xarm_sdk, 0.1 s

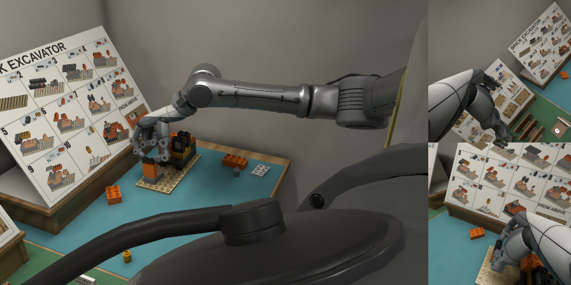R 718 -237 74, -9 35 -93, 96 26 1, 13, tips 16 31 122, 18 71 124, 7 49 67, -11 47 60. L 607 185 370, 0 0 -100, -100 0 0, 104, tips 9 10 133, 25 -112 135, 6 -113 135, -11 -113 131. Base. Camera 87 282 581, 55 -67 -50, -77 -63 0
right.set_servo_cartesian([718.5, -237.3, 74.3, 179.6, -21.4, 105.5])
right.set_gripper_position(107)
right.move_thumb(16.4, 30.7, 122.2)
right.move_index(17.6, 71.3, 123.9)
right.move_middle(7.1, 48.7, 67.2)
right.move_ring(-10.7, 46.7, 59.8)
left.set_servo_cartesian([607.2, 184.9, 370.0, 179.9, 0.0, -90.0])
left.set_gripper_position(850)
left.move_thumb(8.8, 9.9, 133.1)
left.move_index(24.9, -112.5, 134.8)
left.move_middle(6.5, -112.6, 135.3)
left.move_ring(-11.4, -113.3, 131.3)
base.move(0.0, 0.0, 0.0)

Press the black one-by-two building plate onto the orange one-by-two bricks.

right.set_servo_cartesian([718.4, -237.2, 69.2, 179.6, -21.4, 105.5])
right.set_gripper_position(0)
right.move_thumb(17.4, 38.7, 119.6)
right.move_index(19.2, 62.7, 120.9)
right.move_middle(7.1, 48.7, 67.1)
left.set_servo_cartesian([607.3, 184.7, 370.0, 179.9, 0.0, -90.0])
